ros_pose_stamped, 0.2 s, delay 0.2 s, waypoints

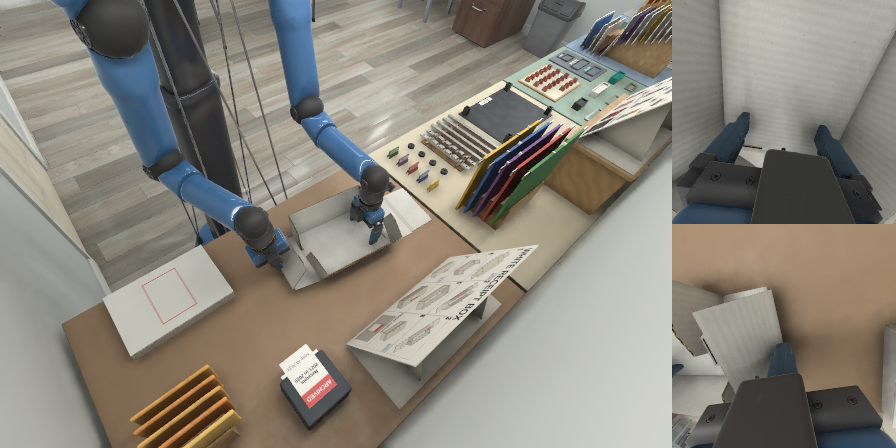R 367 -178 51, 8 19 -98, -35 -91 -20, 0. L 473 97 15, 0 0 -100, -94 35 0, 94. Base. Camera 735 -501 914, -31 50 -81, 80 60 7
right_pose: {position: {x: 0.3666, y: -0.1783, z: 0.0509}, orientation: {x: -0.978, y: 0.182, z: -0.021, w: 0.100}}
right_gripper: {position: 0.0000}
left_pose: {position: {x: 0.4733, y: 0.0974, z: 0.0148}, orientation: {x: -0.570, y: 0.822, z: 0.001, w: 0.002}}
left_gripper: {position: 0.0936}
base: {forward: 0.0000, left: 0.0000, turn_left: 0.000}

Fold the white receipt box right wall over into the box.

right_pose: {position: {x: 0.3755, y: -0.1594, z: 0.0734}, orientation: {x: -0.979, y: 0.181, z: -0.018, w: 0.091}}
right_gripper: {position: 0.0010}
left_pose: {position: {x: 0.4718, y: 0.0978, z: 0.0012}, orientation: {x: -0.570, y: 0.822, z: 0.001, w: 0.000}}
left_gripper: {position: 0.0940}
base: {forward: 0.0000, left: 0.0001, turn_left: 0.001}
